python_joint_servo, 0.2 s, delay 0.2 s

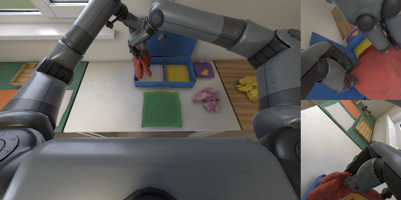R joints 78 46 -64 105 95 -59 -21, 545 56 271, 13 -2 -99, -1 100 -2, 2, tips 16 34 124, 24 53 126, 6 53 126, -13 49 122. L joints 61 36 -34 81 84 -80 -48, 664 61 271, 19 -2 -98, -1 100 -2, 2, tips 16 -37 124, 24 -58 124, 6 -54 126, -13 -48 121. Torso joints 669. Base. Head 0 63. Camera 113 0 624, 45 0 -89, 0 -100 0
right.servo_j([1.353, 0.808, -1.110, 1.827, 1.653, -1.038, -0.373])
right.gripper.move(0.002)
right.move_thumb(0.016, 0.034, 0.124)
right.move_index(0.024, 0.053, 0.126)
right.move_middle(0.006, 0.053, 0.126)
right.move_ring(-0.013, 0.049, 0.122)
left.servo_j([1.069, 0.631, -0.592, 1.421, 1.475, -1.388, -0.836])
left.gripper.move(0.002)
left.move_thumb(0.016, -0.037, 0.124)
left.move_index(0.024, -0.058, 0.124)
left.move_middle(0.006, -0.054, 0.126)
left.move_ring(-0.013, -0.048, 0.121)
torso.move(0.669)
base.move(0.000, 0.000, 0.000)
head.move(-0.002, 1.099)

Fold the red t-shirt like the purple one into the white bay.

right.servo_j([1.296, 0.893, -1.083, 1.789, 1.688, -1.051, -0.523])
right.gripper.move(0.000)
right.move_thumb(0.021, 0.069, 0.109)
right.move_index(0.022, 0.033, 0.116)
right.move_middle(0.006, 0.042, 0.120)
right.move_ring(-0.013, 0.048, 0.121)
left.servo_j([1.158, 0.482, -0.653, 1.233, 1.403, -1.285, -0.892])
left.gripper.move(0.000)
left.move_thumb(0.021, -0.069, 0.109)
left.move_index(0.024, -0.042, 0.117)
left.move_middle(0.006, -0.041, 0.120)
torso.move(0.675)
